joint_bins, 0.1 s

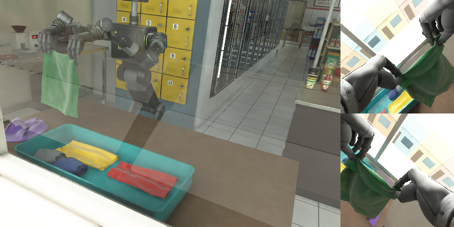R joints 91 15 -67 68 45 -63 40, 693 -24 1182, 37 9 -93, 90 22 38, 2, tips 14 35 125, 21 51 126, 8 53 127, -13 48 122, -28 49 110. L joints 76 21 -40 75 38 -71 19, 692 136 1181, 37 -9 -93, -90 23 -38, 2, tips 16 -34 124, 21 -51 126, 7 -52 127, -13 -47 121, -28 -49 110. Torso joints 332. Base. Camera 1634 1128 1463, -83 -40 -38, -46 88 9

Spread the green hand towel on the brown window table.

128 128 128 128 128 128 128 0 128 128 128 128 128 128 128 128 128 128 128 128 128 128 128 128 128 128 128 128 128 128 0 128 128 128 128 128 128 128 128 128 128 128 128 128 128 128 128 128 128 128
